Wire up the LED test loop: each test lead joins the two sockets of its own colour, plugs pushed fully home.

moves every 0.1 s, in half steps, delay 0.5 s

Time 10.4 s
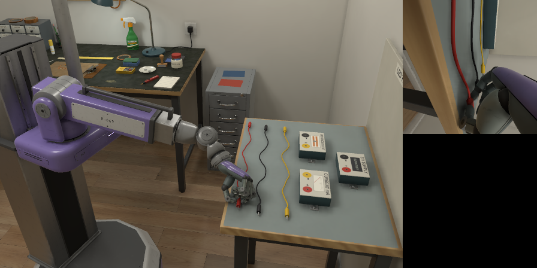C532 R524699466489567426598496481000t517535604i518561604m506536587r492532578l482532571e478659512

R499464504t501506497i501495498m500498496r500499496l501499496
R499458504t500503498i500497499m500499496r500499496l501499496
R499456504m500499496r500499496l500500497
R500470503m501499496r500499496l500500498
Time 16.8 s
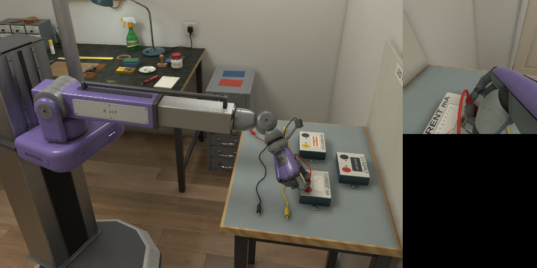C532 R577687472567574490478508403000t518537603i519558604m507532570r492529564l483531557e523648510

Rt501511494i502492496r500500499
R497504497t500499500i499500500r500500501l500500501
Ri499500500r499500500l499500500
R500500497i499501500r500500499l501500500
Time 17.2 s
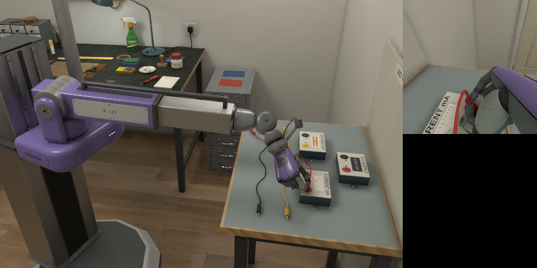C532 R577687472567574490478508403000t518537604i519557603m507532570r492529564l483531557e523649510

R501496499t500499500r500500499l501500500
R501492499t500498500i500501500
R501492499t499494500i499505501m500500501r500500501l500500501
Rt499494500i499506501m500500503r499501505l500500502
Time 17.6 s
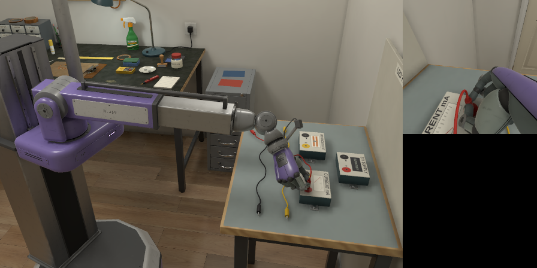C532 R577687472567574490478508403000t519536604i519558604m507532570r492529565l483531557e523649510

R499496499t499497500m500502510r499501506l500500508
Ri500501500m500501508l500500508
Rt500501500r500500506l500501508
Rt500502500i500498500m499503509r500502507l500502508
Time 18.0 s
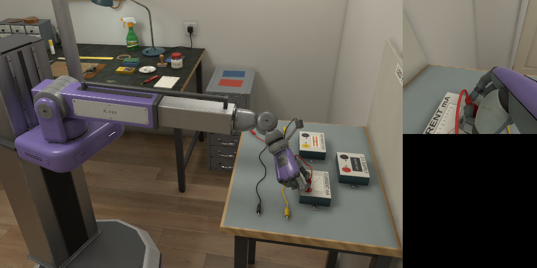C532 R578687472567574490478507403000t519534604i519560604m507532570r492529565l483531557e523649509

Rt500505500i501495499m499503508
R499496499
Ri501495499
Rt500502500i500495499
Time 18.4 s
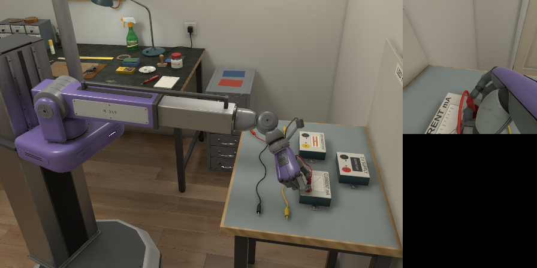C532 R578686472567574490478507403004t518530604i518565605m507533579r491530572l482531564e523648509

Rt500499500i499500500
Rt501508495i502491494m500500498r500499497l500500499
R496496499t502519487i504482486m500498496r500499496l501499497
R494496500t504525482i506477480m500498496r500499496l501499496
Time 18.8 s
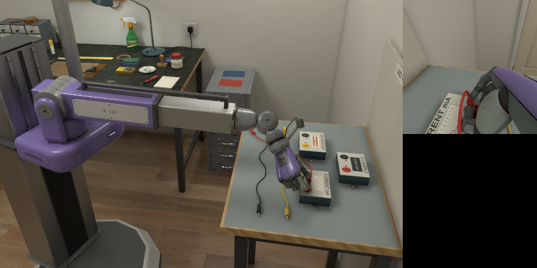C532 R578686472567574490478507403000t518534604i519561604m506536587r491532578l482532570e523648509

Ri505479481m501498496r500499496l502499496
Rt504527479i506477480m501498496r500499496l502500496
R496500499m500499496r500499496l501500496
R497504500t503527478m500499496r500499496l501499496
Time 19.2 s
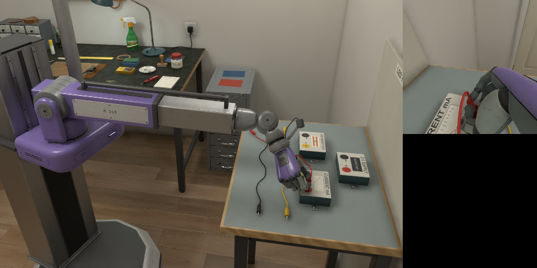C532 R578686472567574490478508403000t518536603i519558603m506536586r491531577l482532569e523648509

R497508500m500499496r500499496l500499496
R497510500t502526477m500499496r500499496
R499514501m500499496r500499496l500500498
R500516500m500499496r500500496l500501498
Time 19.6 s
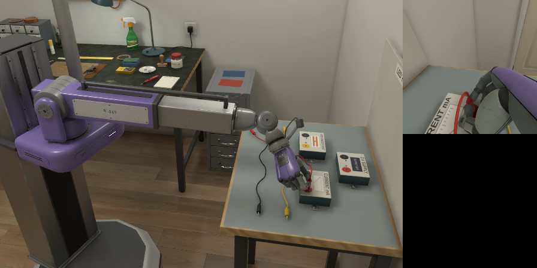C532 R578686472567574490478508403000t519536605i519557603m507533580r492530573l484531564e523648509

R500516500
R500516500m500500497r500500496
hold
hold
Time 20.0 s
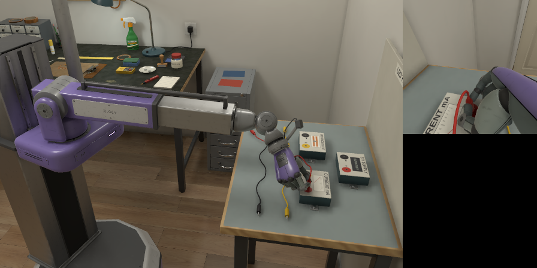C532 R577687472567574490478507403000t520537605i519557603m507532575r492529568l483530559e523649509

R503508500t500521485i504482486m500501499
R503504500t500508495i502493496m500500501r500501500
R503500500t500499500i500501500m500500501r500500501
R500496500
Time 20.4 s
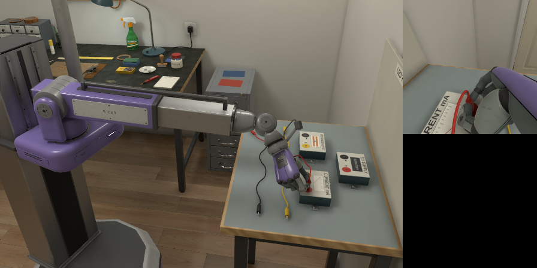C532 R577688472567573490478507403000t521537605i519557603m507532571r492529565l483531557e523650509

R500496500t500499500i499500500
R497494500t500499500
R486484503t500497499i499502500r500500499
R473468504t499494500i499505501m500501505r500500503l500500503
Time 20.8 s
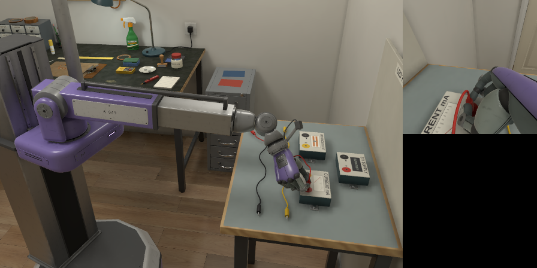C532 R577688472567574490478507403000t521537605i520558603m507532571r492529565l483531557e523650510

R465448506t498495499i499505501m500502508r500500505l500499506
R463436511499496501500t498498500m500501506r499502509l500501509
R466442525497486503500t498501500m500500506l500501505
R470454540494474503500m499501506r499502505l500500503
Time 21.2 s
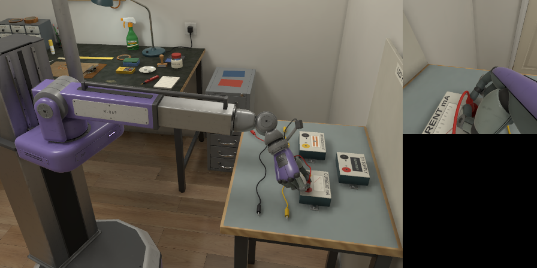C532 R577687472567574490478507403000t521535605i519560603m507532571r492529566l483531557e523649510

R471476559491460505500r500501503l500500502
R470492573490450507500l500501505
R472504583490444507500m500501502
R473508584490442507500m500501502r500500501
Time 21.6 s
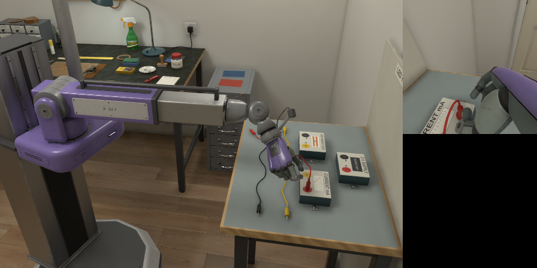C532 R571677474566574491480507402004t519530604i518565604m507533579r492530573l483531564e517641511

R473510584489440508500m500501502l500501502
R471510586490440510500m500502502
R473508587490440510500
R474508586491442508500l500500501
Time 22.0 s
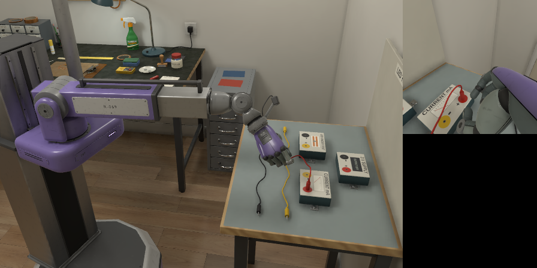C532 R565673488563577506510500400004t518531605i518565604m506534584r492531577l483532568e504637516

R474508586490440507500
R473508587491440508500
R473508587490440510500
R474508589490440510500
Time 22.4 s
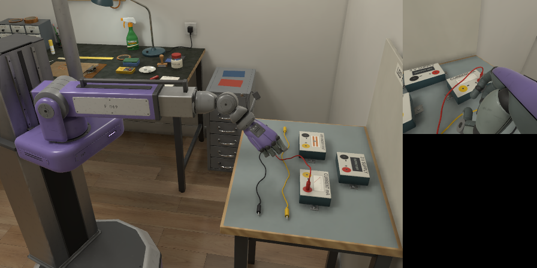C532 R559676507552582524549494413004t518531604i518565604m506536586r492531579l482532570e493638521

R476510587491440508500
R476510587491440508500
R474508589490440510500
R476508587490440510500
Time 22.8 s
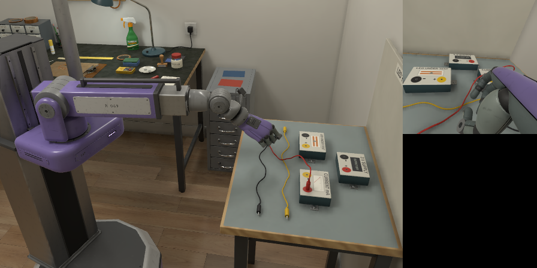C532 R554677523536587534577492437005t518531604i518565604m506536587r492531579l482532570e488638524

R477512586490440510500
R479518579491444508500
R482530565493450510500
R486538544494460508500
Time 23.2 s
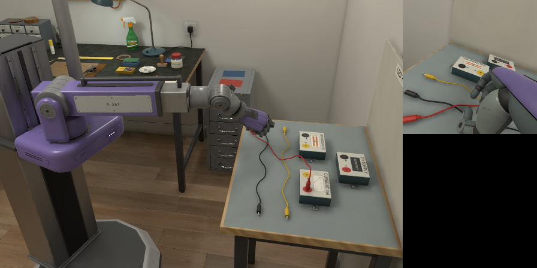C532 R548680544513592538598495480005t518531604i518565604m506536587r492531579l482532570e488638529

R492528524497476506500
hold
R497500500500498500500
hold
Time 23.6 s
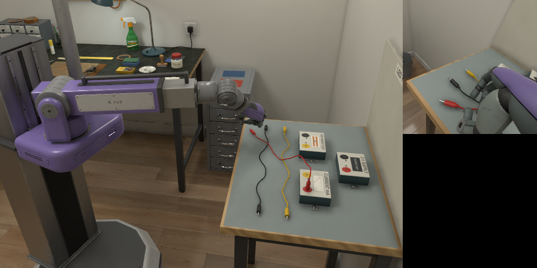C532 R543684561493595531598500521005t518531604i518565604m506536587r492531579l482532570e494637536

R499498499
R506506500
R515520505500502500500
R522530509
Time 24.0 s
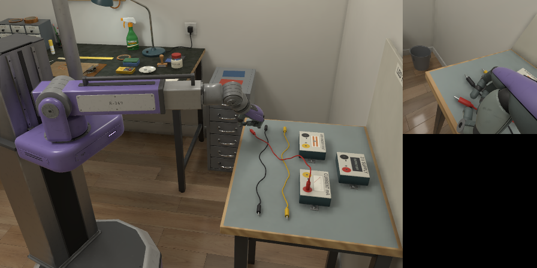C532 R541688565486595527594504535005t518531604i518565604m506536587r492531579l482532570e498640539

R522532509501502499500
R517532506501502499500
R508530503
R503524500
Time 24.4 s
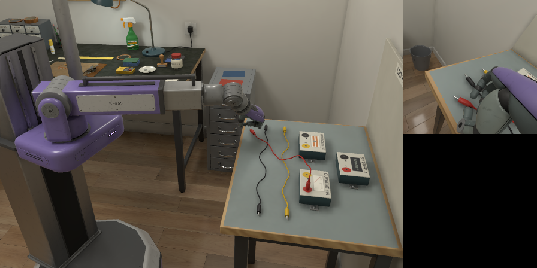C532 R542690565486595527594504535005t518531604i518565604m506536587r492531579l482532570e499641539

R500518500
R499510499
hold
Ri500500501
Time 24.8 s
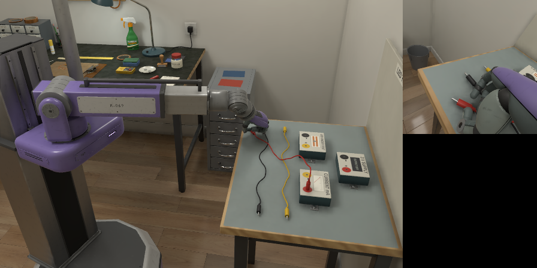C532 R547697567486595528594504534005t518531604i518565604m506536587r492531579l482532570e503647540

hold
hold
R497500500t500503500i500497500
R497502500t500505499i500495499
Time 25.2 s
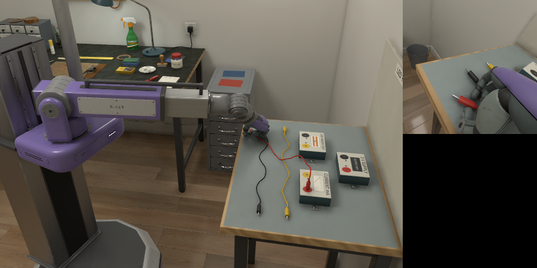C532 R547700567486595528594504534005t518531604i518565604m506536587r492531579l482532570e504651540

R497506500
R499510499i501496500
Ri501496500
Rt500499500i500499500
Rt499503499i500497499m500499497r500499497l501500498
Rt500507497i501494497m500498496r500499496l501499496
Rt500507497m500498496r500499496
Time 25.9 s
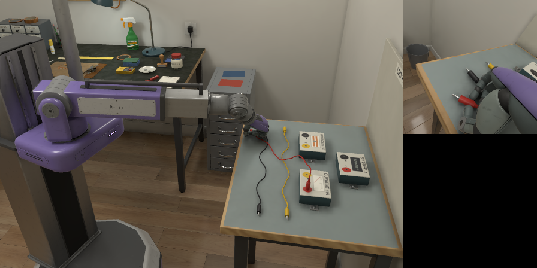C532 R547701567487595528594503534000t518535604i519561604m506536587r492531579l482532570e504651540

R499504499t500508497i501491496m500498496r500499496l501499496
R499496499m500498496r500499496l502500496
R500486497m500499496r500499496l502500496
R500474494t500508496m500499496r500499496l501500496
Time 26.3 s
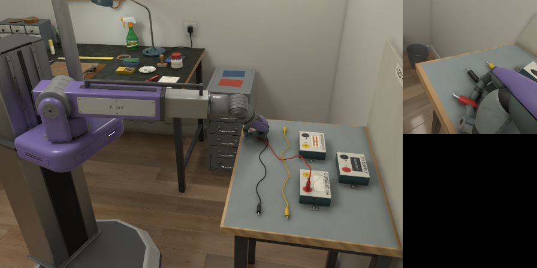C532 R547701567487595528594504534000t518535603i519558603m506536586r492531578l482532570e504651540

R499462493t500505497i501494497m500499496r500499496l500499496
R499456493t500503498i501497498m500499496r500499496
R502456493m500499496r500499496l500500498
R500470494m500500497r500500496
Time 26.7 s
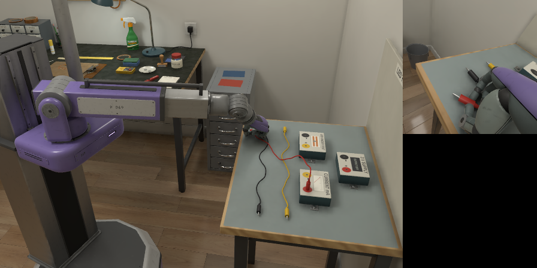C532 R547701567486595528594504534000t518537603i519558603m506533581r492530573l483531564e504651540

Rm500500497
hold
hold
hold
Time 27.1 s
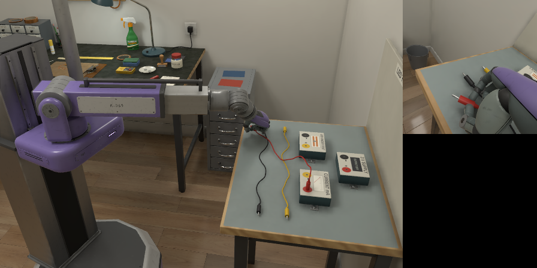C532 R547694566486595528594504534000t518537604i519558604m507532576r492528569l484530559e504645539

R501492496499500499500
R522472474487498493500
R543450450476498487500
R556440437468498484500
R558438436466496482500t500504497i500495497r500501498
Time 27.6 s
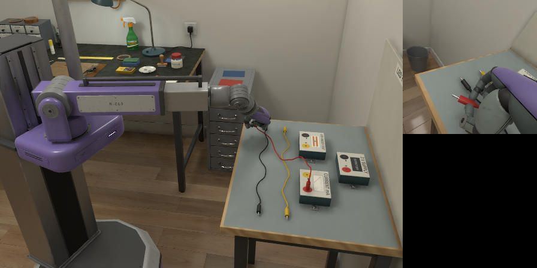C532 R548691566486595528594504534000t518537604i519559604m507532572r492528566l483531558e504643539

R558438436466496482500t501505497i501494497m500501499
R556438437468496481500t501506496i501493496r500500497
R556438437468496481500t501507496i502492496l501500500
R555440436468496481500t501508495m500500499
